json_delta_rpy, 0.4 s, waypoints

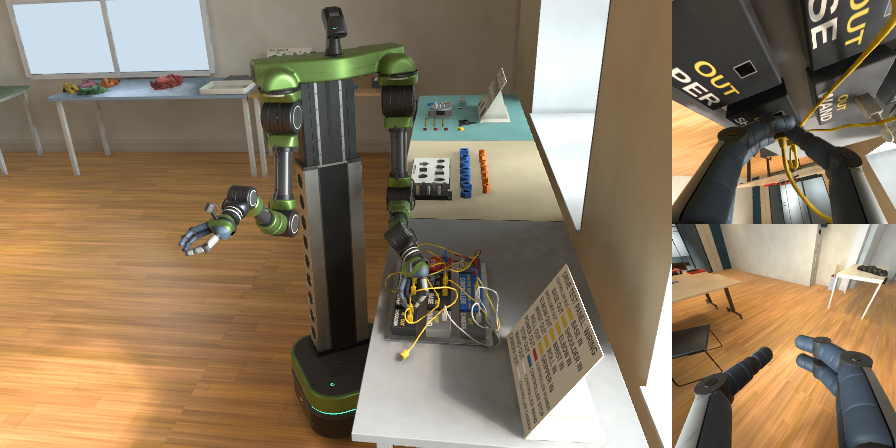R 462 -632 349, 16 -93 -34, -98 -19 8, 25, tips 0 -21 146, 12 20 147, -12 20 147. L 607 17 62, 48 -31 -82, 78 58 23, 0, tips 0 9 144, 12 3 141, -12 -15 146. Base. Camera 2089 -711 1147, -86 28 -43, 34 94 -6

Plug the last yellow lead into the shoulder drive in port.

{"right": {"position": {"x": 0.8, "y": 0.0, "z": -0.4}}, "left": {"position": {"x": -0.1, "y": 1.4, "z": -15.2}, "rotation": {"roll": 0.2, "pitch": 0.2, "yaw": -0.9}, "thumb": {"thumb_x": 0.0, "thumb_y": -21.3, "thumb_z": -11.4}, "index": {"index_x": 0.0, "index_y": 5.9, "index_z": -3.2}, "middle": {"middle_x": 0.0, "middle_y": 27.1, "middle_z": -12.9}}, "base": {"forward": 0.1, "left": 0.1, "turn_left": 0.0}}
